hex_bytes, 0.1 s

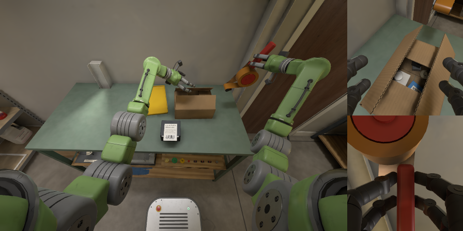R 430 349 626, -23 37 90, -94 -32 -11, 16, tips 19 -15 147, 18 17 146, -18 14 145, -18 -18 146. L 76 483 627, 71 62 34, 44 0 -90, 100, tips 18 58 146, 18 -58 147, -18 -58 147, -18 58 147. Base. Head 0 52. Camera 1586, 0 79 61, 100 0 0

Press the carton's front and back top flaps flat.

800800800800800800FE78008008008008008008008008008008008007BA80382D800800800354800800800800800800800800800800800800800800800800800
